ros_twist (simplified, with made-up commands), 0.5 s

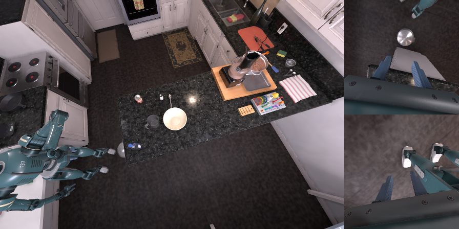R 3 -334 478, -8 26 -96, -21 94 27, 40. L 388 227 1228, 0 0 -100, -63 78 0, 50. Base. Camera 1165 503 2173, -15 30 -94, 94 33 -4

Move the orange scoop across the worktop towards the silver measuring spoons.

right_twist: {linear: {x: 0.000, y: 0.000, z: 0.000}, angular: {x: 0.00, y: 0.00, z: 0.00}}
right_gripper: {position: 0.040}
left_twist: {linear: {x: 0.000, y: 0.000, z: 0.000}, angular: {x: 0.00, y: 0.00, z: 0.00}}
left_gripper: {position: 0.050}
cmd_vel: {linear: {x: -0.027, y: 0.070}, angular: {z: -0.110}}
